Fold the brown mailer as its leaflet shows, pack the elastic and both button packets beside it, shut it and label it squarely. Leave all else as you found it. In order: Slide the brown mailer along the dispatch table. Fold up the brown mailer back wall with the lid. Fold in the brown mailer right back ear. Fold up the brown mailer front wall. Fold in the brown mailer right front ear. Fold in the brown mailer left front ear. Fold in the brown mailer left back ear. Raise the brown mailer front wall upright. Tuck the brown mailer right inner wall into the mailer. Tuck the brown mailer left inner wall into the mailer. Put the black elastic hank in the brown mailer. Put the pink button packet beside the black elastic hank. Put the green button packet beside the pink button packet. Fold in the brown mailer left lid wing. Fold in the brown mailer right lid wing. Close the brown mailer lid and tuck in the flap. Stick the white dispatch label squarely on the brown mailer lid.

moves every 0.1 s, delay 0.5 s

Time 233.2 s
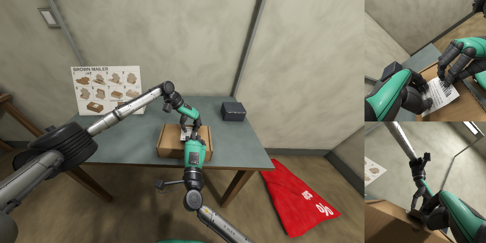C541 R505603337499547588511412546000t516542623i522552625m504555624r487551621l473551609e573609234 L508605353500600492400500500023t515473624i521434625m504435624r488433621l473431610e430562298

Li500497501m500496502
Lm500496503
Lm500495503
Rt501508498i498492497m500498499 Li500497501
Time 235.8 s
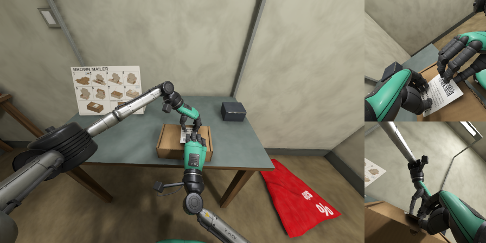C541 R505601334499546589511412546018t515529625i521562625m504562625r487563622l473565609e574609231 L508605353501600492400501500025t515473624i521430626m504435625r488433621l473431610e430562298

R499500492
R499500492
R500501492
R500501492
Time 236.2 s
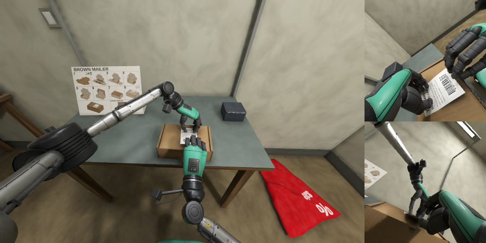C541 R504601329499546589511412546015t516532624i521562625m504562625r487563622l473565609e575609228 L508605354501600492400501500025t515473624i521433625m503434625r488433621l473431610e430562298

R500500492
R499500493 Lm500489505
R499500496
hold
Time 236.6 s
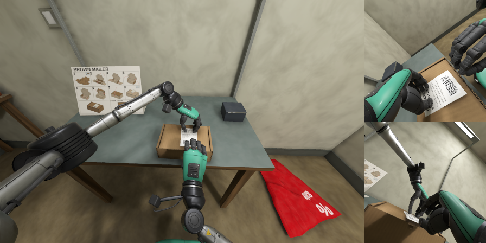C541 R504600325499546589511412546015t515531624i521562625m504562625r487563622l473565609e575609226 L508605354501600493400501500025t515473624i521433625m504433625r488433621l473431610e430562298

hold
hold
Lm500488505
hold
